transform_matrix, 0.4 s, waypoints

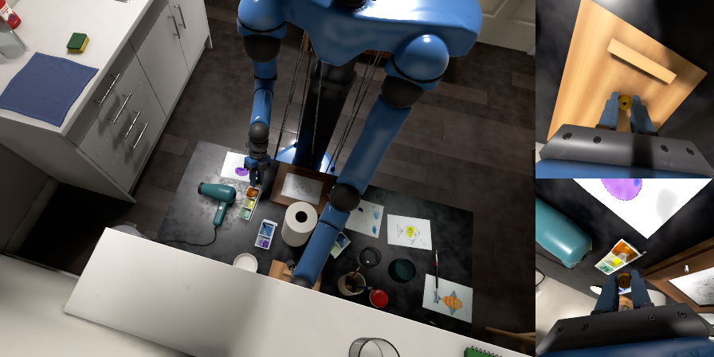R 328 -139 91, 51 15 -85, -74 57 -34, 24. L 662 151 22, 0 0 -100, -38 92 0, 23. Base. Camera 773 73 1244, -38 -14 -91, -38 93 2
right matrix: -0.432 -0.745 0.509 0.328 -0.805 0.572 0.154 -0.139 -0.406 -0.343 -0.847 0.091; gripper: 0.024
left matrix: -0.924 -0.383 -0.003 0.662 -0.383 0.924 0.003 0.151 0.001 0.004 -1.000 0.022; gripper: 0.023
base: 0.000 0.000 0.000

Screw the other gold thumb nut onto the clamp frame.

right gripper: 0.000
left matrix: -0.924 -0.382 -0.002 0.663 -0.382 0.924 0.003 0.151 0.001 0.003 -1.000 0.030; gripper: 0.000
